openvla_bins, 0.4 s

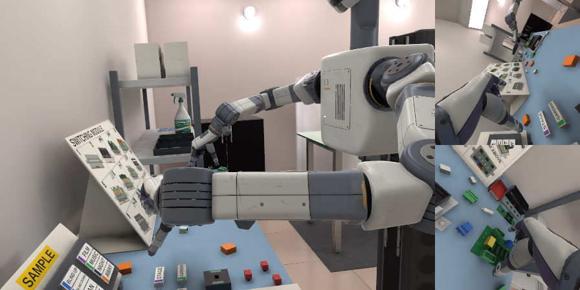R -59 74 1270, 3 91 42, -99 7 -9, 65, tips 15 -9 124, 16 99 126, 6 44 74, -10 40 66, -22 39 60. L -114 148 612, -45 71 54, 3 61 -79, 68, tips 15 10 124, 15 -103 125, 6 -44 74, -10 -40 66, -22 -39 59. Base. Camera 351, -6 -98 -18

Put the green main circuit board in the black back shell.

128 128 128 128 128 128 172 128 128 128 128 128 128 128 128 128 128 128 128 128 128 128 126 149 116 117 144 125 180 128 128 128 128 128 128 128 128 128 128 128 128 128 128 128 128 128 128
